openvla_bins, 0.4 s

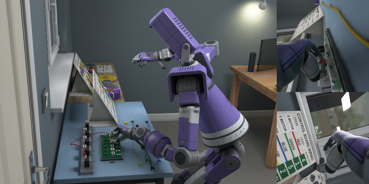R -22 -184 2108, -72 41 56, -69 -31 -66, 13, tips 17 27 106, 17 67 108, 7 43 75, -10 40 66. L -158 260 1717, -90 44 8, 16 49 -86, 3, tips 16 -34 106, 19 -58 108, 7 -45 62, -11 -43 56. Base. Camera 843, 3 -95 -32

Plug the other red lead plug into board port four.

128 128 128 128 128 128 36 128 128 128 128 128 128 128 128 128 128 128 128 128 130 130 128 128 128 0 130 128 128 128 128 128 128 128 128 128 128 128 128 128 128
